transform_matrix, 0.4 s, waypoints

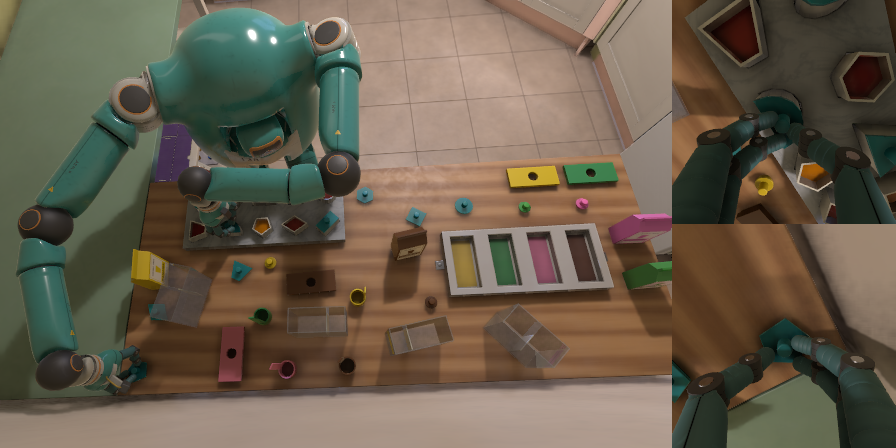R 576 -467 880, 1 1 -100, 73 -69 0, 16, tips 0 -18 145, 12 15 147, -12 16 147. L 295 -151 921, 1 -4 -100, -71 71 -3, 3, tips 0 11 146, 12 -14 147, -12 -5 145. Base. Camera 732 74 1841, -36 5 -93, 29 96 -6
right matrix: 0.686 0.728 0.005 0.576 0.728 -0.686 0.006 -0.467 0.008 -0.001 -1.000 0.880; gripper: 0.016; thumb: 0.000 -0.018 0.145; index: 0.012 0.015 0.147; middle: -0.012 0.016 0.147
left matrix: -0.708 -0.706 0.007 0.295 -0.705 0.708 -0.036 -0.151 0.020 -0.030 -0.999 0.921; gripper: 0.003; thumb: 0.000 0.011 0.146; index: 0.012 -0.014 0.147; middle: -0.012 -0.005 0.145
base: 0.000 0.000 0.000

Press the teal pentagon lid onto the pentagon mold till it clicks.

right matrix: 0.686 0.728 0.006 0.576 0.728 -0.686 0.006 -0.468 0.009 0.000 -1.000 0.879; gripper: 0.007; thumb: 0.000 -0.017 0.145; index: 0.012 0.012 0.147; middle: -0.012 0.008 0.147
left matrix: -0.708 -0.706 0.007 0.294 -0.706 0.708 -0.036 -0.151 0.021 -0.031 -0.999 0.905; gripper: 0.000; thumb: 0.000 0.006 0.144; index: 0.012 -0.005 0.145
